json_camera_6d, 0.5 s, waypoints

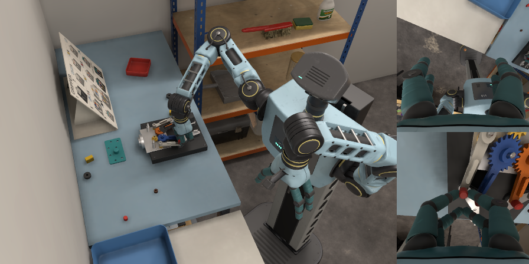R -59 30 1688, 6 61 79, -43 -70 57, 11, tips 18 -12 130, 19 15 131, -19 6 128, -19 -6 128. L 207 147 989, -2 65 76, -65 -59 48, 112, tips 19 66 131, 19 -66 131, -19 -66 131, -19 66 131. Base. Camera 1375, 2 -65 -76
{"right": {"position": [-0.059, 0.030, 1.688], "rotation": [-0.901, 0.371, -0.226, -0.431, -0.696, 0.575], "gripper": 0.011, "thumb": [0.018, -0.012, 0.130], "index": [0.019, 0.015, 0.131], "middle": [-0.019, 0.006, 0.128], "ring": [-0.019, -0.006, 0.128]}, "left": {"position": [0.207, 0.147, 0.989], "rotation": [-0.761, 0.484, -0.433, -0.649, -0.588, 0.483], "gripper": 0.112, "thumb": [0.019, 0.066, 0.131], "index": [0.019, -0.066, 0.131], "middle": [-0.019, -0.066, 0.131], "ring": [-0.019, 0.066, 0.131]}, "base": [0.000, 0.000, 0.000]}

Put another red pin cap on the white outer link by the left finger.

{"right": {"position": [-0.059, 0.026, 1.684], "rotation": [-0.901, 0.371, -0.226, -0.431, -0.696, 0.575], "gripper": 0.016, "thumb": [0.018, -0.016, 0.130], "index": [0.019, 0.018, 0.131], "middle": [-0.019, 0.009, 0.128], "ring": [-0.019, -0.010, 0.128]}, "left": {"position": [0.207, 0.147, 0.989], "rotation": [-0.761, 0.484, -0.432, -0.649, -0.587, 0.484], "gripper": 0.112, "thumb": [0.019, 0.066, 0.131], "index": [0.019, -0.066, 0.131], "middle": [-0.019, -0.066, 0.131], "ring": [-0.019, 0.066, 0.131]}, "base": [0.000, 0.000, 0.000]}
